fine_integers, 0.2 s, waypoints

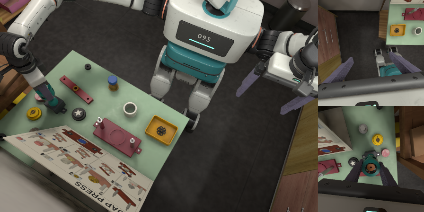R 505 -475 990, 0 0 -100, -46 -89 0, 54. L 348 226 1220, 0 0 -100, 0 -100 0, 128. Camera 745 -13 1758, -43 -5 -90, -36 92 12
50528,-47515,98987,30501,-7486,28,5440,34796,22625,122017,31393,3,39,12800

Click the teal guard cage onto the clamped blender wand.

50393,-47556,96787,30511,-7477,-16,3899,35003,22501,121976,31406,10,1,12800
